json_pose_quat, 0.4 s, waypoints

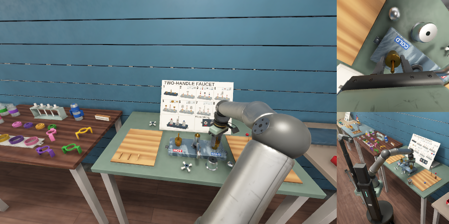R 287 -474 71, 0 0 -100, 6 100 0, 42. Base. Camera 4 94 594, 68 -54 -49, -62 -79 0
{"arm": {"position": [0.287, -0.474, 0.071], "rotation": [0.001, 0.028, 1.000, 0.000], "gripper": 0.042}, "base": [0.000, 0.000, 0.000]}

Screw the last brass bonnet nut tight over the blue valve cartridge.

{"arm": {"position": [0.287, -0.475, 0.071], "rotation": [0.004, 0.028, 1.000, 0.004], "gripper": 0.057}}
